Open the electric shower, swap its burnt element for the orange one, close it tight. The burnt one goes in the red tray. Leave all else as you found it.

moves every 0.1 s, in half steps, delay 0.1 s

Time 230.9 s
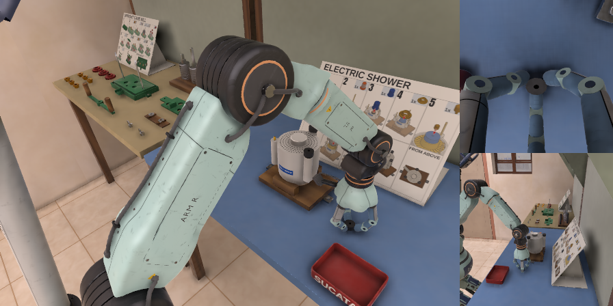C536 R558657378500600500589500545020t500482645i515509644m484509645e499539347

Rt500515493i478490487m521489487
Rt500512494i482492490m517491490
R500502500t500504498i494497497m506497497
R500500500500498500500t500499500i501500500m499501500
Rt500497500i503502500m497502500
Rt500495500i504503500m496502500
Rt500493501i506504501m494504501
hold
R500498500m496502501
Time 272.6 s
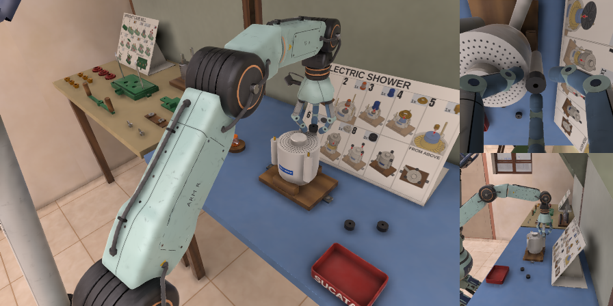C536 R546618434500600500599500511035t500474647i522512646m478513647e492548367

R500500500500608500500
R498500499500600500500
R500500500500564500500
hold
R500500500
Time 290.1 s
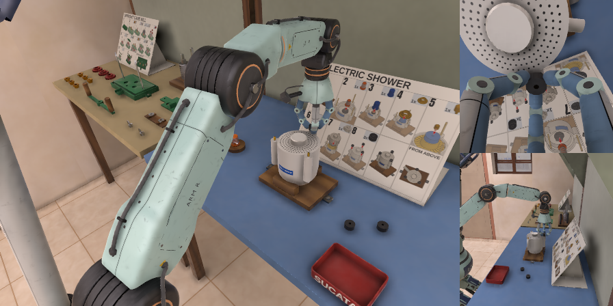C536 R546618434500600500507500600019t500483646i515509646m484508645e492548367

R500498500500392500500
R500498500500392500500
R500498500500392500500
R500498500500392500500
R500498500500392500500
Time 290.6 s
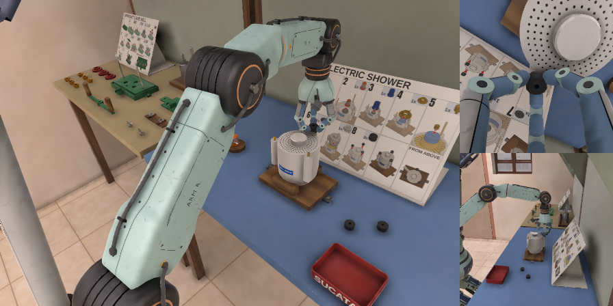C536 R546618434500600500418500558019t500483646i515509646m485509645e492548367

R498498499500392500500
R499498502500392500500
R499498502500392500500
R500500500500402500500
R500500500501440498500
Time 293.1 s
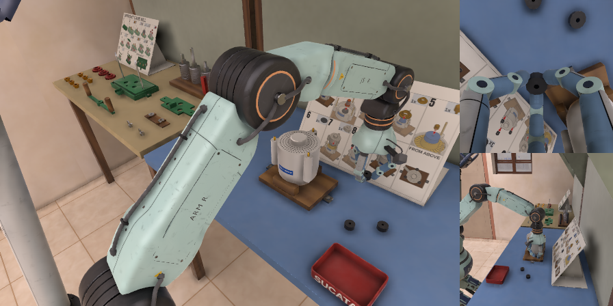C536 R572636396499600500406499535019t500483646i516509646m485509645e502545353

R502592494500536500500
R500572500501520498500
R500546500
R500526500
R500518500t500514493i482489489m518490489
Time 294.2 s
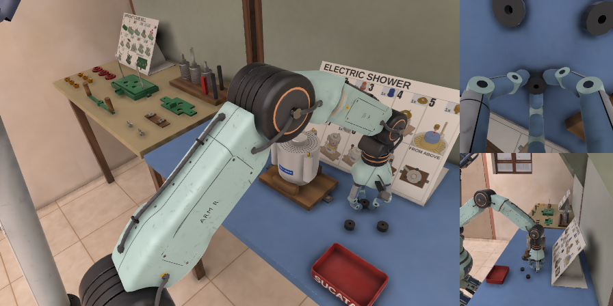C536 R573657395500600500417500555020t500482646i516509646m485509645e508553355

Rt500497500i503501500m498501500
Rt500495500i504502500m496502500
Rt500491500i507504500m493504500
R500498500t500495500i504503500m495503500
R500488500t500489500i511507500m489507501
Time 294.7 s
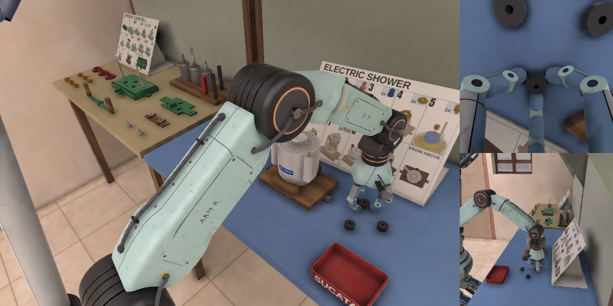C536 R573657395500600500416500554031t500476646i521511646m480511646e508553355

R500472500t500491500
R500444500
R500418500
R500404500
R496398502499502502500m499500500
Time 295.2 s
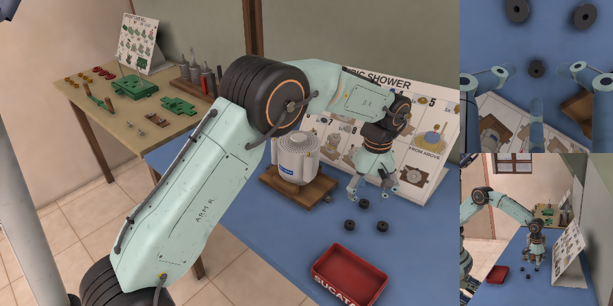C536 R573645395500600500416500555055t500464646i531518646m470518647e505548353

R481396513
R466398526
R444404540500502500500
R427418551
R414440561
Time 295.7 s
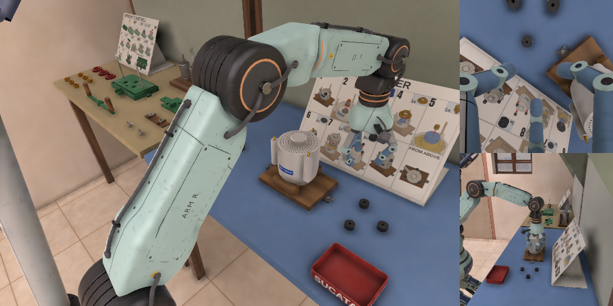C536 R565617400500600500417500556056t500464646i532518646m469518647e496539351

R407462566499502502500
R407482566
R410496566502502501500
R430508551502502501500
R448520535
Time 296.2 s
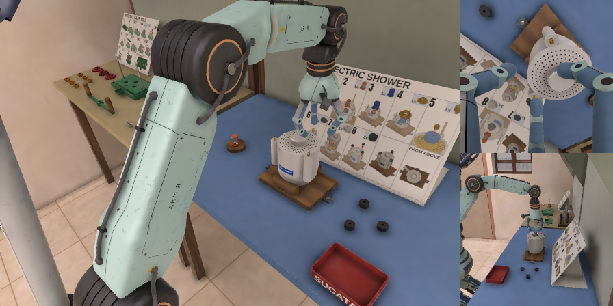C536 R541608418500600500418500557056t500464646i532518646m469518647e484534354

R471538520
R491550508
R499542502
R500528500
R500512500
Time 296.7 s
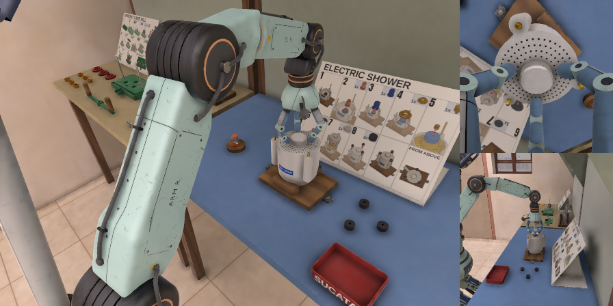C536 R533617423500600500418500557056t500464646i532518646m469518647e482535357

hold
hold
Rt500505500i496498500m504498500
R501500498500498500500t500512500i490494500m511494500
Rt500512500
R500500500500498500500i490494500m509495500
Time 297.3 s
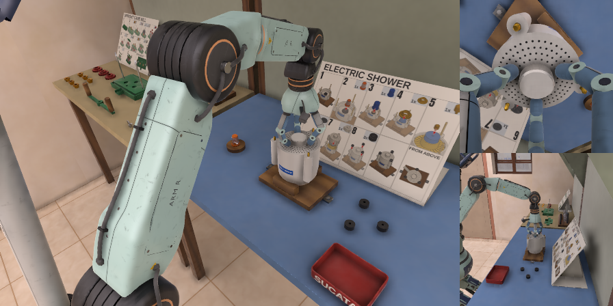C536 R533619423500600500418500557047t500470647i528516646m473516647e483535357

R500500500500498500500t500505498i495497498m507496497
R500500500500496500500t500515493i482490491m520489490
Rt500524487i471483481m531483480
Rt500526486i468482479m533481478
Rt500525487i469482480
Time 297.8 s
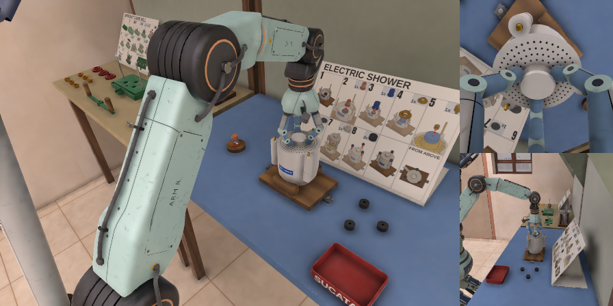C536 R534619423500600500416500555037t500475646i524514646m477513647e483535357

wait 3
R498498499
hold
hold
R500498500
hold
hold
R500486500
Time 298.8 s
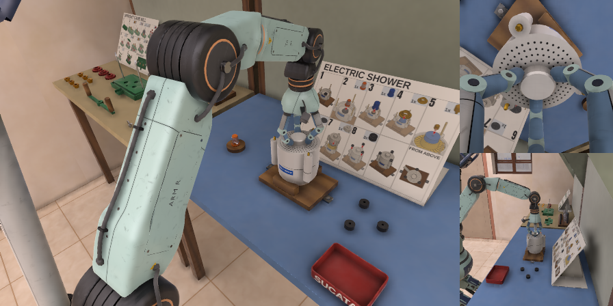C536 R533619423500600500417500555037t500475646i523514646m477513647e482535357

R500472500
R498458499
R498448499
R500440500
R500438500t500524488m533483479
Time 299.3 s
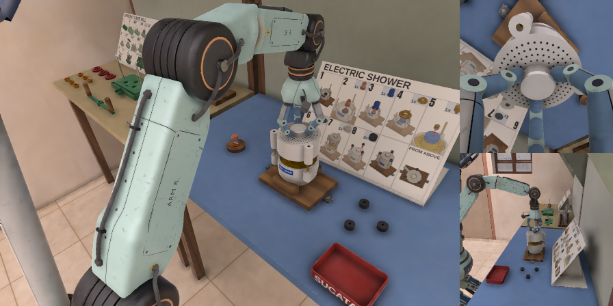C536 R533610423500600500416500555037t500475646i523514646m477513647e481533355

R494436501
R487440503
R467458512
R445478520
R420492528
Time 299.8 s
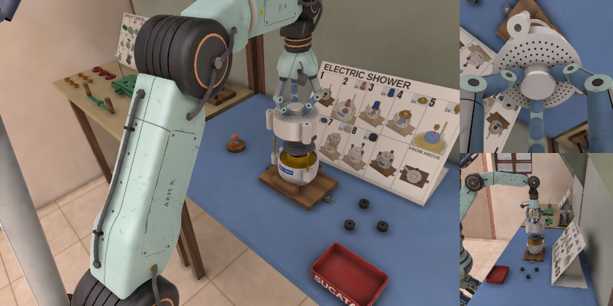C536 R530595424500600500416500555037t500475646i524513646m477514647e479532354

R404498532
R396500536
R396500536
R397512534
R402532534
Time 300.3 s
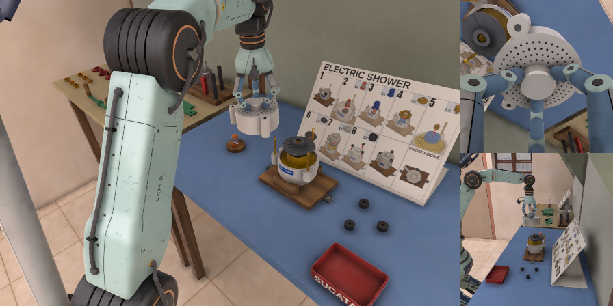C536 R504594433500600500416500555037t500475646i524513646m477514647e470528354

R420556528i468484480m532481478
R442578520
R467590512
R486596504
R497598500
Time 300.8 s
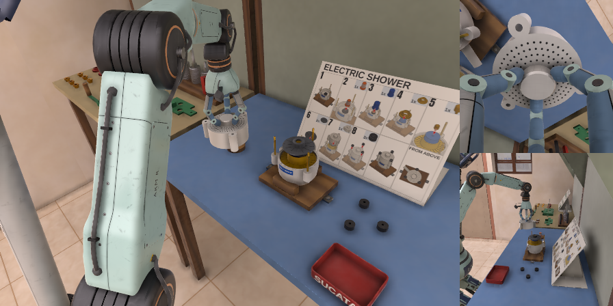C536 R485611440500600500416500555037t500475646i524514646m477513646e466530358

R500596500
R500590500
R500582500
R500562500
R501542498
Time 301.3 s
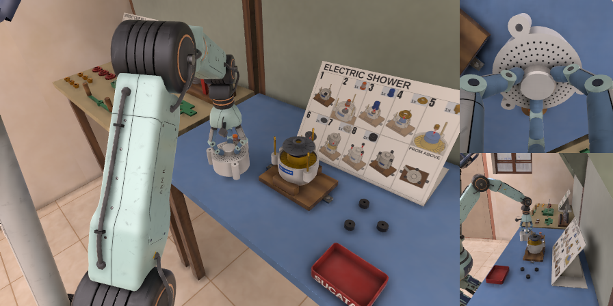C536 R485637440500600500416500555037t500475646i524514646m477513646e467535366

R501522498
R500514500
hold
hold
hold
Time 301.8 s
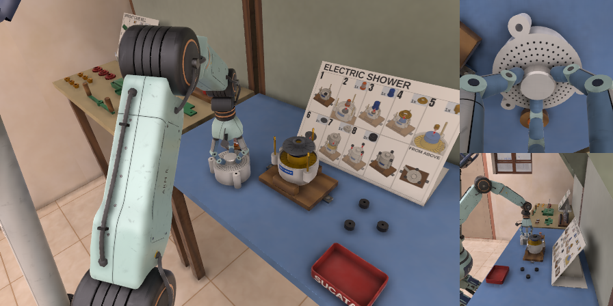C536 R485644440500600500416500555037t500475646i524514646m477513646e468537368

R500500500t500512495i483491492m518490492
R500502500500498500500t500499500i499500500m501500500
Rt500498500i502501500m498501500
Rt500497500i503502500m497502500
Rt500492500i506504500m493504500
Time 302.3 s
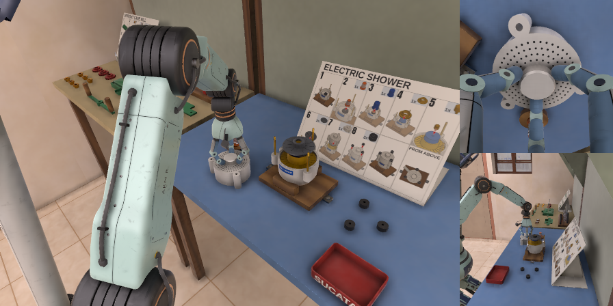C536 R485644440500600500416500554042t500472646i526515646m475514647e468537368

Rt500491500i506504500m492504500
Rt500495500i504502500m493504500
Rm495503500
R500502500
hold
R500502500m499501500
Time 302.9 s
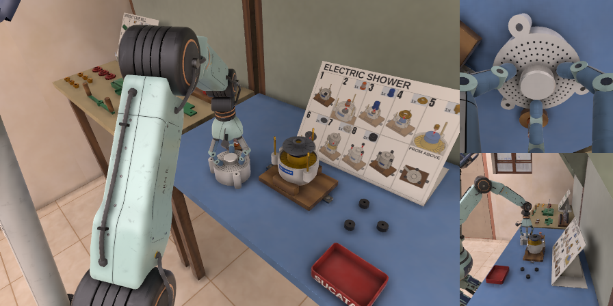C536 R485644440500600500416500554058t500464646i531518646m467519646e468537368

hold
Rm501500500
hold
R500496500t500502500i497498500m503499500
R500484500t500511497i486492496m514492496
R500462500t500520493i475485489m525485490
R501438498t500497501i503502501m499500501
R510418498
R525406492500502500500
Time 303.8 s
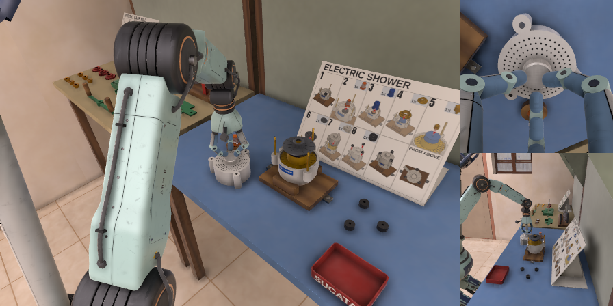C536 R485636440500600500416500554024t500477643i516509641m483510642e467535365

R544408484
R567414478500502500500
R585430472
R596452468499502502500
R603470466
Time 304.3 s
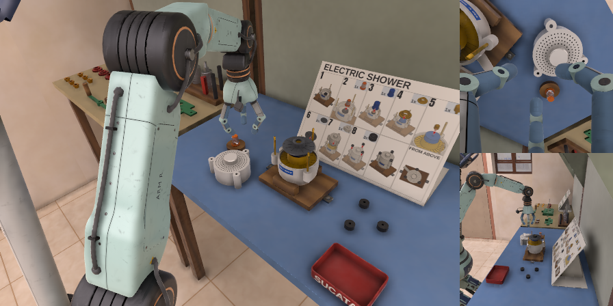C536 R499613435500600501417499555053t500465646i530517646m471517646e470530356

R604488464498502499500
R599500467
R589502470
R571512476500502497500
R548528482
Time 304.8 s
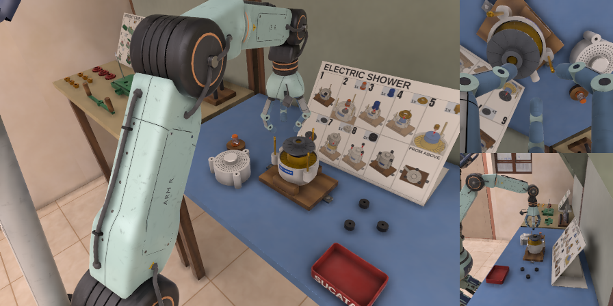C536 R527609426499600500418499557053t500465646i530517647m471517646e479532355

R528540492500502500500
R510548498
R500544500
R497530500
R500516500
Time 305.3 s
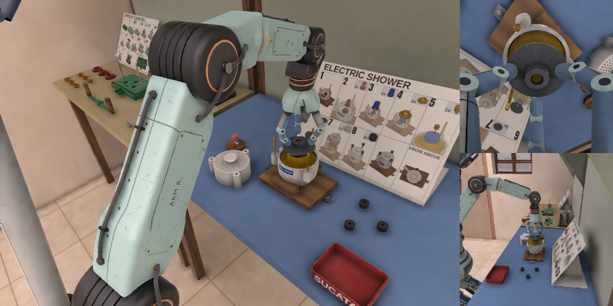C536 R534619423499600500418499558053t500465646i530517647m471517646e483535357

hold
R500502500
hold
hold
Rt500512500i490494500m510494500
R500500500498498499500
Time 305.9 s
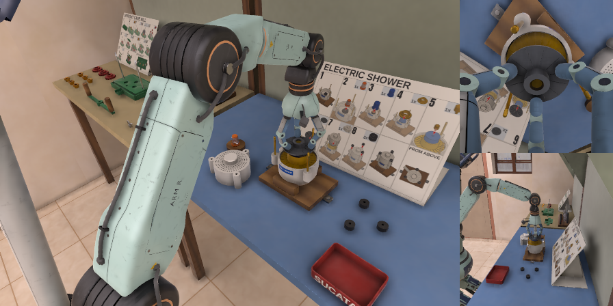C536 R534622423499600500418499558053t500465646i530517647m471517646e483535357

Rt500512500i489494500m511494500
R498500499500496500500t500501499i498499499m502499499
Rt500505498i493496497m507496497
R500500500500498500500t500510496i488493494m512493494
R500500500500498500500t500513495i484491492m516491492
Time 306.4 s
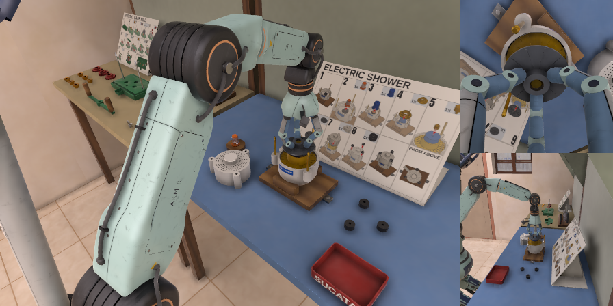C536 R533622423500600500417500556029t500478646i520511646m481511646e483535357

R500500500500496500500
hold
R500500500500498500500
hold
hold
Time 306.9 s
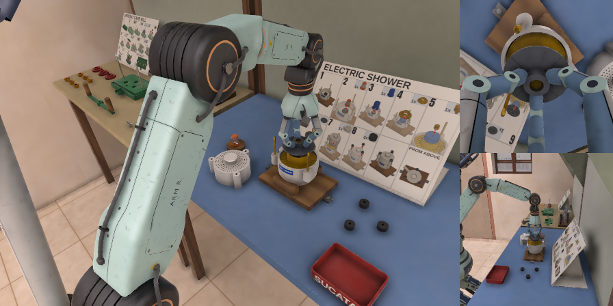C536 R533622423500600500416500554026t500479646i518511646m482510646e483535357

R500486500
R500470500
R500452497
R499440492
R496450473
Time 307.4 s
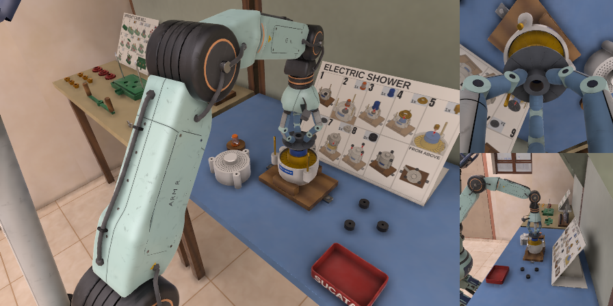C536 R533616423500600500416500554026t500479646i518511646m482510646e482534356

R491470451
R487486425
R483498404
R481508391
R480518388
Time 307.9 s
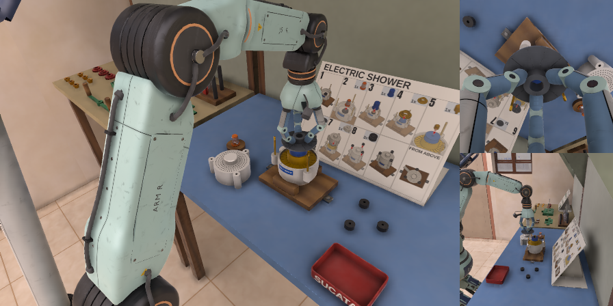C536 R530608407500600500416499554026t500479646i518511646m482510646e475525344

R481540391
R482562402
R485582420
R491594441
R495600465
